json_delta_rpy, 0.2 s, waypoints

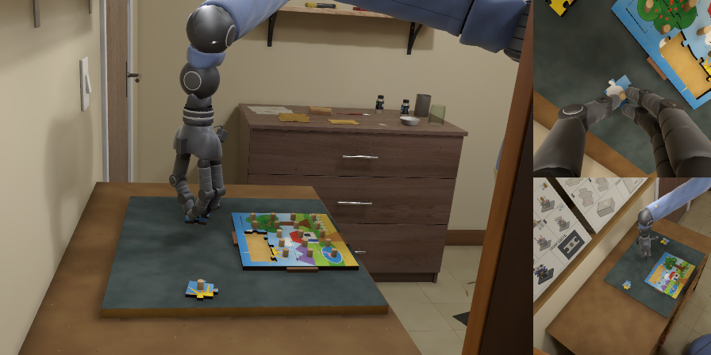R 813 -120 87, 1 0 -100, -71 70 -1, 4, tips 0 -14 177, 15 14 178, -15 10 178. Base. Camera 784 990 510, -10 -95 -30, -99 8 7

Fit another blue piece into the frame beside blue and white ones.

{"arm": {"position": {"x": -59.9, "y": 6.2, "z": -0.2}, "rotation": {"roll": 0.1, "pitch": 0.5, "yaw": 1.5}, "grip": 0.01, "thumb": {"thumb_x": 0.0, "thumb_y": 0.9, "thumb_z": 0.0}, "index": {"index_x": 0.0, "index_y": -2.3, "index_z": -0.9}}}
